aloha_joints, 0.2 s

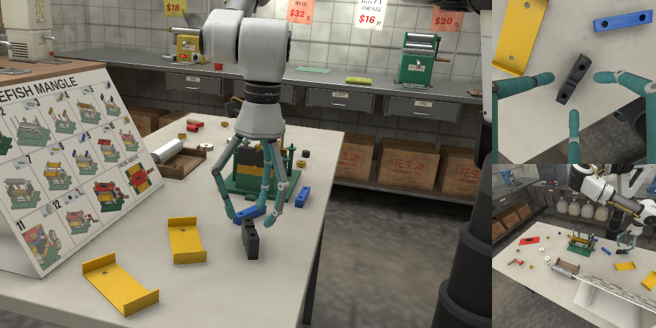R joints 93 42 -113 109 -96 69 73, 426 -121 72, 0 0 -100, -100 9 0, 62, tips 0 -37 200, 32 19 200, -32 19 199. Torso joints 454. Base. Camera 628 553 413, -25 -91 -34, -97 24 6
[1.623, 0.725, -1.979, 1.898, -1.668, 1.208, 1.271, 0.35, 0.000, -0.037, 0.200, 0.032, 0.019, 0.200, -0.032, 0.019, 0.199, 0.454, 0.000, 0.000, 0.000]

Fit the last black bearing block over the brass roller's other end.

[1.618, 0.726, -1.980, 1.893, -1.668, 1.205, 1.266, 0.35, 0.000, -0.037, 0.199, 0.032, 0.019, 0.200, -0.033, 0.019, 0.199, 0.454, 0.000, 0.000, 0.000]
